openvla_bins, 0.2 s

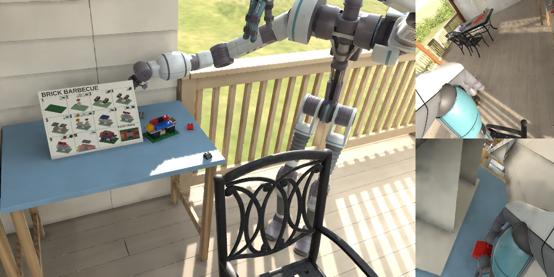R -464 -140 1922, -12 83 54, -95 7 -31, 13, tips 24 33 134, 26 79 136, 9 54 80. L 158 -332 1100, -7 83 56, 53 -44 72, 119, tips 21 14 152, 30 -130 154, 6 -130 154. Base. Camera 1803, 7 -83 -56

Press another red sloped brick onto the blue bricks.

128 128 128 128 128 128 0 128 128 128 128 128 128 128 130 127 128 128 128 128 128 128 255 128 128 128 128 128 128 128 128 128 128 128 128
